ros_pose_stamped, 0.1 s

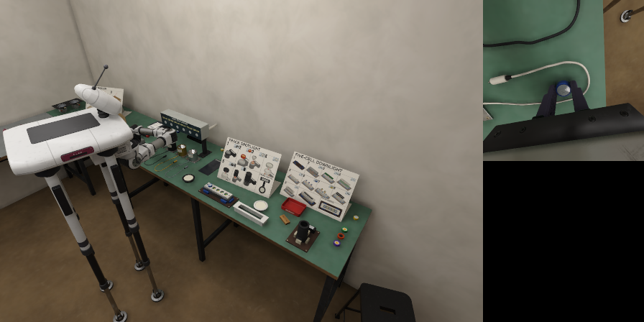R 432 480 20, 1 0 -100, -97 -24 -1, 27. Base. Camera -98 -1475 1247, 51 64 -57, 78 -63 0
pose: {position: {x: 0.4316, y: 0.4802, z: 0.0200}, orientation: {x: -0.788, y: 0.616, z: -0.003, w: 0.001}}
gripper: {position: 0.0273}
base: {forward: 0.0000, left: 0.0000, turn_left: 0.000}

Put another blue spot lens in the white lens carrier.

pose: {position: {x: 0.4319, y: 0.4774, z: 0.0330}, orientation: {x: -0.788, y: 0.616, z: -0.003, w: 0.001}}
gripper: {position: 0.0002}
base: {forward: 0.0001, left: -0.0002, turn_left: 0.000}
